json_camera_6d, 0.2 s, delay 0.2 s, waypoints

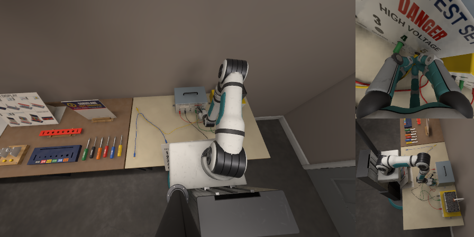R 219 -56 1083, -3 -33 94, 96 26 12, 7, tips 0 -11 145, 10 -4 145, 6 9 145, -7 11 146, -13 -6 146. Base. Camera 1792, 0 -45 -89
{"arm": {"position": [0.219, -0.056, 1.083], "rotation": [0.286, -0.906, -0.311, 0.958, 0.261, 0.120], "gripper": 0.007, "thumb": [0.000, -0.011, 0.145], "index": [0.010, -0.004, 0.145], "middle": [0.006, 0.009, 0.145], "ring": [-0.007, 0.011, 0.146], "little": [-0.013, -0.006, 0.146]}, "base": [0.000, 0.000, 0.000]}

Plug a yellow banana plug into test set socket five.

{"arm": {"position": [0.219, -0.067, 1.085], "rotation": [0.291, -0.901, -0.321, 0.956, 0.266, 0.120], "gripper": 0.000, "thumb": [0.000, -0.010, 0.144], "index": [0.007, -0.002, 0.143], "middle": [0.004, 0.006, 0.143], "ring": [-0.003, 0.004, 0.143], "little": [-0.007, -0.002, 0.142]}, "base": [0.001, 0.000, 0.001]}
